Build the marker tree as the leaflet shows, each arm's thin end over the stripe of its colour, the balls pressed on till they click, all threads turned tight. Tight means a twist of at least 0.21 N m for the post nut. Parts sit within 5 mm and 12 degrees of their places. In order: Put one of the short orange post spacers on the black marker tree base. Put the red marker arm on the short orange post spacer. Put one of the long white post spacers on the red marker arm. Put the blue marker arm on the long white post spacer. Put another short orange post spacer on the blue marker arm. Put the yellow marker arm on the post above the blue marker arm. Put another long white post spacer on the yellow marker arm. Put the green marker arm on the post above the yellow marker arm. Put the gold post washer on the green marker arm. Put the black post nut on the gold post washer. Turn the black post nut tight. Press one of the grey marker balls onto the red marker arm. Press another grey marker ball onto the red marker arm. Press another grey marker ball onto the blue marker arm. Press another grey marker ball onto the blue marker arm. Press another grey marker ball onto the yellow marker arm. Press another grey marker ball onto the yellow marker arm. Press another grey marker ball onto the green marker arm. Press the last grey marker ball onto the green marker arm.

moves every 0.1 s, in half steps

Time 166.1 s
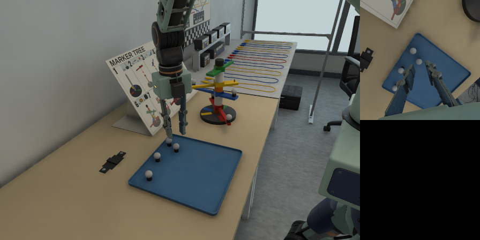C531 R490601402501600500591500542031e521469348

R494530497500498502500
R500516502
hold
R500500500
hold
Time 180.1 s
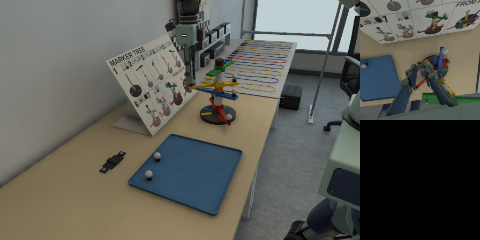C531 R504578455500600499534501594019e533470383

R500508500
R500510500
R500512500
R500516500
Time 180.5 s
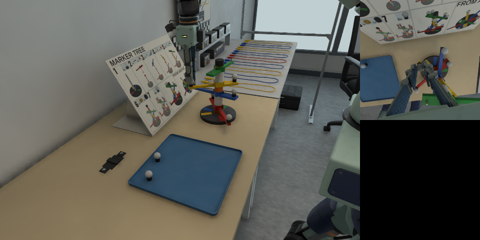C531 R504579455500600499534501594019e533470383

R500502502
R500502500
hold
hold
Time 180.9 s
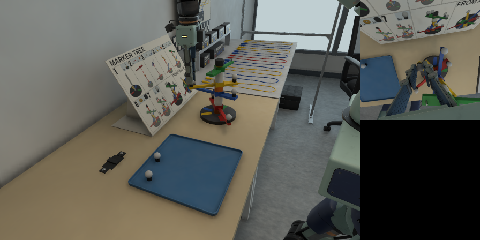C531 R504579455500600499534501594019e533470383

hold
hold
R500500498
R500498498
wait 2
R500498500498500500512
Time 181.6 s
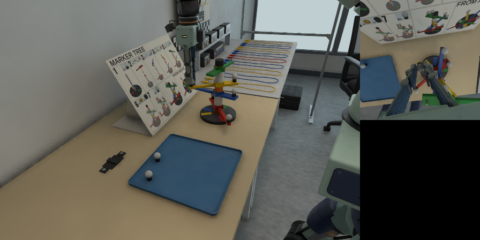C531 R504579455500600499534501594019e533470383

hold
hold
hold
R500494500
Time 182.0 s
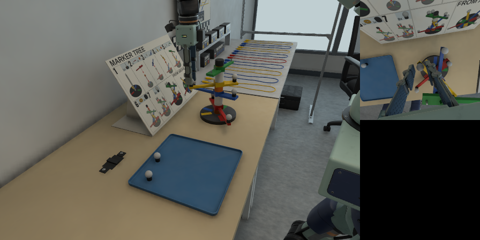C531 R504579455500600498534502594031e533470383

R500482500
R500468498
R499456494
R491460480
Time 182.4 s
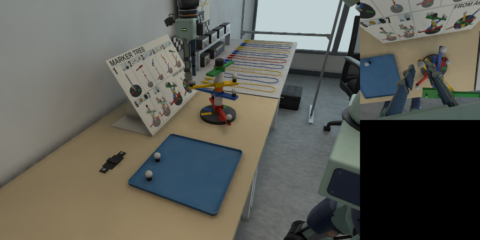C531 R504572455500600498534502594031e535467381

R481478460
R469502436
R460518414
R454530401e482486438
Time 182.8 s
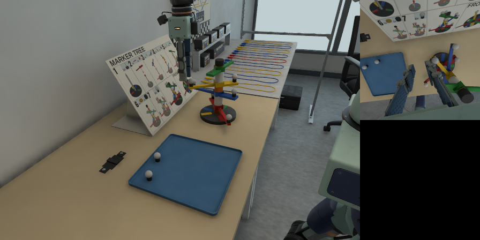C531 R498571442500600498534502594031e534462373

R451540394
R449546394502500500500
R451548396
R451552394
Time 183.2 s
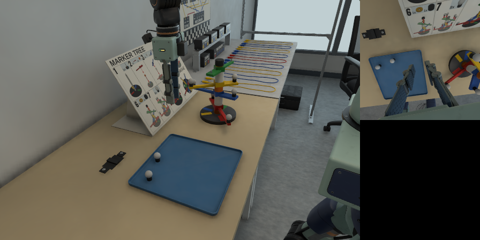C531 R488581418500600500534500594031e530461360

R453554398
R456556405e470522452
R461558412
R469558432
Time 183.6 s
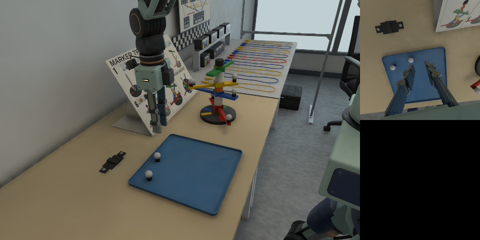C531 R478594397500600500535500594031e524466349

R481556460
R489548480
R495532493
R500518498
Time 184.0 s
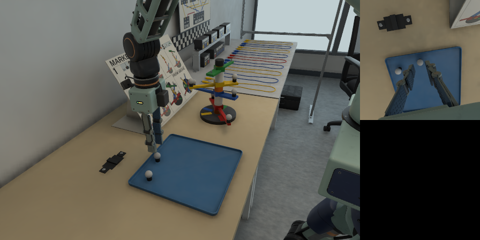C531 R476604391501600499535500594031e519471348

hold
hold
hold
R500508500500498500500
R500518500
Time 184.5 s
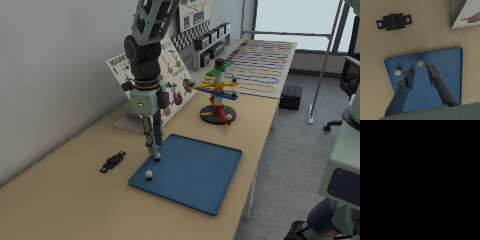C531 R476605391500600499534501594031e519472349

R500530500
R500536502
R500528502
R502518500500500500480
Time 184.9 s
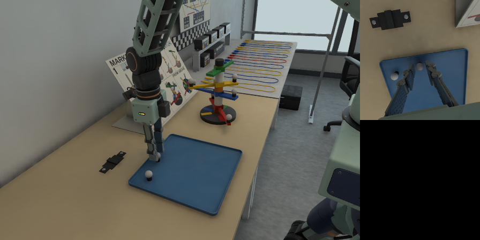C531 R476612391500600499534501594031e516476351

R500508498
R500504500
hold
hold
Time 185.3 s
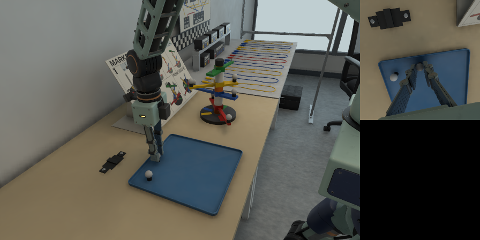C531 R476613391500600499534501594019e516476351

R500488500
R502472502
R512448514500496500500
R525428529500492500500e535454500
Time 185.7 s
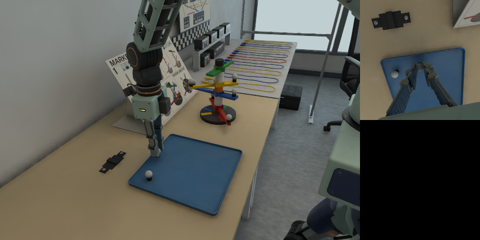C531 R477607392500600500533500595019e519472351

R542414550500486500500e545446512
R555414567498482498500e552446525
R564414578498480498500e555450534
R567418581500480500500e555454534
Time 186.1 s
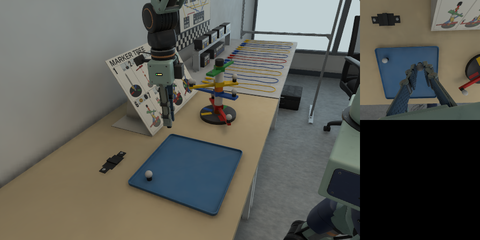C531 R488588406500600499520501598019e530460355

R567420581500480500500e553460532
R569422581500478498500
R570424585500478498500
R570424585500478498500
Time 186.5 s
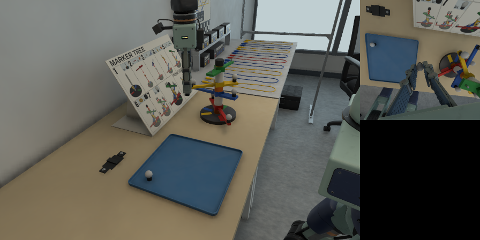C531 R503570424499600499504501600019e542452362

R567430583500478498500
R565436580500478498500
R557452569500482498500
R547470557500486500500e512502524
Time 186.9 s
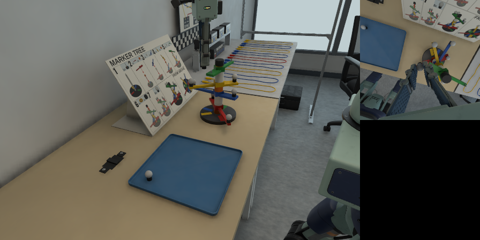C531 R517556441500600499488501599019e550450370

R534496540500490500500
R520520526500492500500
R510528514502496498500
R503524505
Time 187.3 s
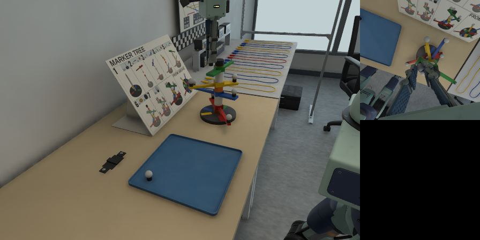C531 R522559448500600499482501598019e550451374

R500514500
R500504500
hold
hold
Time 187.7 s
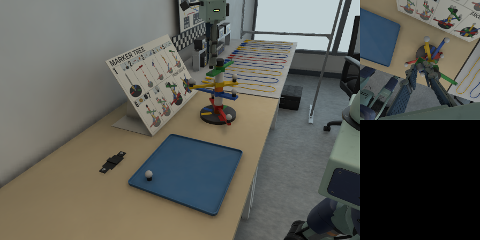C531 R522560448500600500482500598019e549452374

hold
R500506500
R500510500
R502512500
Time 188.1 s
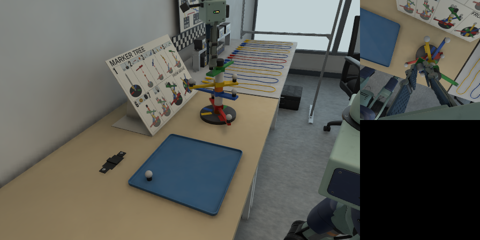C531 R522561448500600499482501598019e549452375

R502510500
R500510500
R500512500
R500512500
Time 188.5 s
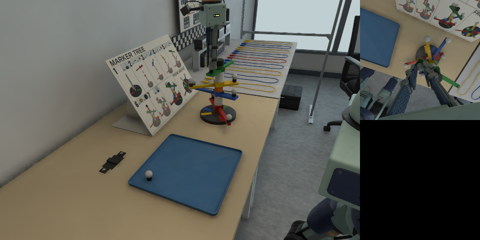C531 R522564448500600499482501598019e548453375

R500508500
R500508500
R500512500
R500514500500500500500
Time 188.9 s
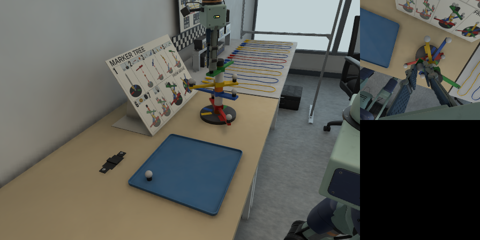C531 R522565448500600500482500598019e548453376

R500516500
R500500502
hold
hold
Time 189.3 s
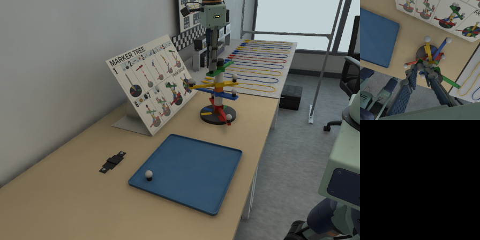C531 R522565448500600500482500598019e549453376

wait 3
R500500500
R500498500
hold
hold
R500498500500500500512
hold
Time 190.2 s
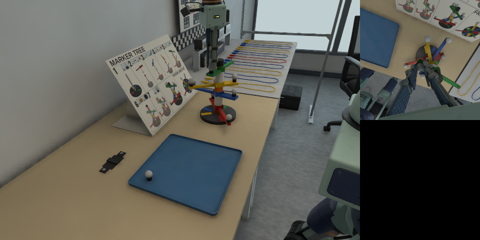C531 R522564448500600500482500598022e549453375

hold
hold
R500494500
R500482500
